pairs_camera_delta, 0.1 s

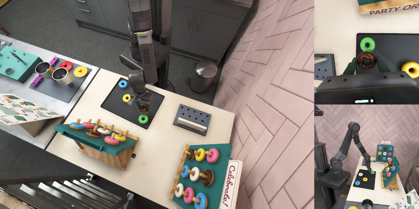R -73 23 883, 11 65 76, -93 -20 30, 57. Base. Camera 888, -1 -41 -91

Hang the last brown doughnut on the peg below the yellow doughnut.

position x=-14 y=+10 z=-8 rotation rx=-9.1 ry=-0.9 rz=-0.3 grip=-4 | base forward=+0 left=+0 turn_left=+0.0
